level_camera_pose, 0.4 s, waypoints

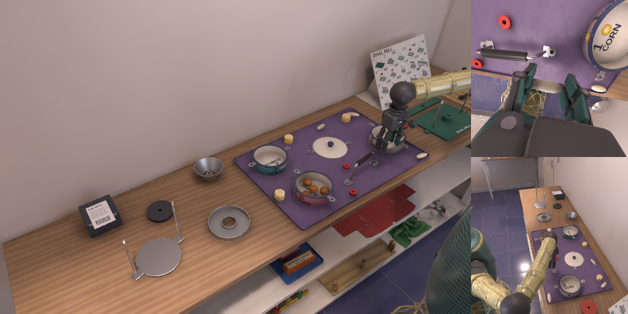R 597 949 1195, 1 100 0, 88 -1 47, 56. Base. Camera 1087, -2 65 76, 100 3 0
R649737549501600500588499547056 B500500500

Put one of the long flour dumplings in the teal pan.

R608741550500600500599500515056
